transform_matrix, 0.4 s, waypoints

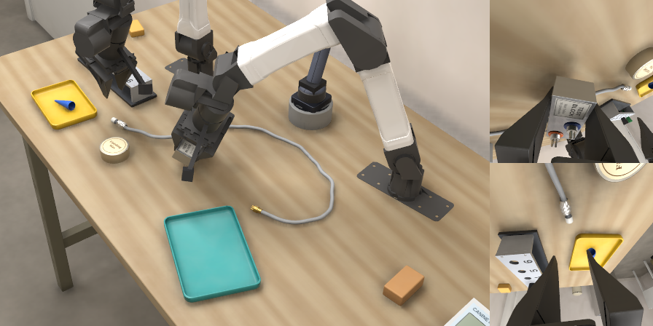R 324 -297 97, 3 -42 -90, 100 5 1, 40. L 323 -69 47, -17 -54 -82, 42 -80 43, 45. Camera 1099 814 1013, -56 -52 -65, -68 73 1
right matrix: -0.038 0.999 0.030 0.324 0.904 0.047 -0.424 -0.297 -0.425 0.011 -0.905 0.097; gripper: 0.040
left matrix: 0.890 0.423 -0.171 0.323 0.275 -0.795 -0.540 -0.069 -0.364 0.434 -0.824 0.047; gripper: 0.045

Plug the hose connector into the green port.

right matrix: -0.042 0.999 0.026 0.325 0.905 0.049 -0.423 -0.297 -0.424 0.006 -0.906 0.073; gripper: 0.036
left matrix: 0.919 0.365 -0.147 0.329 0.116 -0.608 -0.785 -0.091 -0.376 0.705 -0.601 0.050; gripper: 0.035
